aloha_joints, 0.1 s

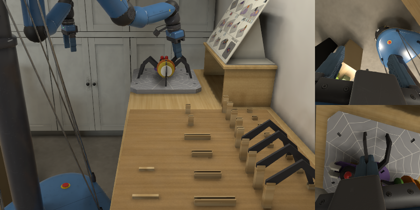R joints -20 36 60 -5 -85 27, 656 -34 128, 21 -3 -98, -12 -99 0, 5. L joints 47 -10 123 0 -112 -47, 270 420 126, 0 1 -100, 0 -100 -1, 94. Torso joints 760. Base. Camera -236 -1205 470, 51 77 -38, 84 -55 1
[0.820, -0.183, 2.151, -0.002, -1.962, -0.822, 1.00, -0.340, 0.626, 1.046, -0.095, -1.483, 0.465, 0.06, 0.760, 0.000, 0.000, 0.000]

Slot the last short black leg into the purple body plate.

[0.820, -0.183, 2.151, -0.002, -1.962, -0.822, 1.00, -0.340, 0.621, 1.044, -0.095, -1.476, 0.465, 0.00, 0.760, 0.000, 0.000, 0.000]
